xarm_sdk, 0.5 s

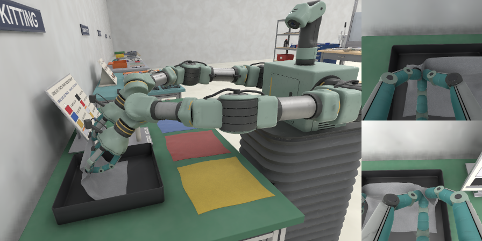R 803 -61 149, 69 1 -73, -35 -87 -35, 2, tips 0 -7 145, 15 7 143, 2 3 144. L 802 86 113, 69 1 -72, 37 -86 34, 1, tips 0 9 145, 9 -5 143, -7 -3 144. Base. Camera 642 705 481, -18 -91 -37, -98 22 -5
right.set_servo_cartesian([803.2, -61.5, 149.4, -154.4, -36.5, -37.9])
right.set_gripper_position(13)
right.move_thumb(0.0, -7.4, 144.7)
right.move_index(14.6, 7.2, 142.7)
right.move_middle(2.5, 2.5, 143.7)
left.set_servo_cartesian([802.3, 85.5, 113.5, 154.5, -37.0, 39.3])
left.set_gripper_position(8)
left.move_thumb(0.0, 8.8, 144.6)
left.move_index(8.6, -4.7, 142.5)
left.move_middle(-6.9, -3.1, 143.7)
base.move(0.0, 0.0, 0.0)

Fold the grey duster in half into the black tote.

right.set_servo_cartesian([836.4, -60.8, 123.3, -151.6, -39.1, -39.9])
right.set_gripper_position(11)
right.move_thumb(0.0, 5.3, 137.2)
right.move_index(2.6, 1.6, 136.0)
right.move_middle(16.1, -9.2, 131.2)
left.set_servo_cartesian([834.4, 85.4, 87.5, 152.0, -39.5, 40.9])
left.set_gripper_position(0)
left.move_thumb(0.0, -2.8, 138.0)
left.move_index(-3.6, 1.7, 135.3)
left.move_middle(8.1, 4.7, 133.3)
base.move(0.1, 0.2, 0.0)
